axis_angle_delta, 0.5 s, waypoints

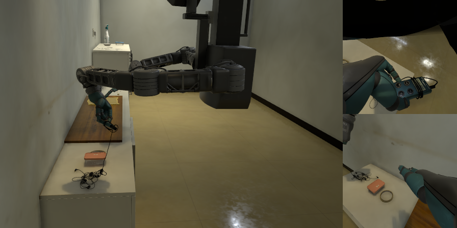R 452 -383 278, -13 42 -90, 96 29 0, 29, tips 55 104 74, 27 144 96, 4 154 102, -18 145 97. L 537 85 294, 1 74 -67, 60 53 60, 25, tips 16 -20 125, 16 -74 125, 6 -45 62, -10 -43 55. Base. Camera 452 1412 715, -15 -95 -28, -99 15 4

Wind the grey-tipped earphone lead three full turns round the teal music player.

right position: 0.0 0.0 0.0; rotation: 0.99 -0.13 0.00 0.1; gripper: 2.9; thumb: 0.0 0.0 0.0; index: 0.0 0.0 0.1; middle: 0.0 0.0 0.0; ring: 0.0 0.0 0.0
left position: 2.6 -1.1 -0.4; rotation: -0.29 0.13 0.95 53.2; gripper: 1.0; thumb: 0.3 -2.8 -0.8; index: 0.3 2.6 -0.7; middle: 0.0 0.0 0.0; ring: 0.0 0.1 0.1
base: 0.0 0.0 0.0
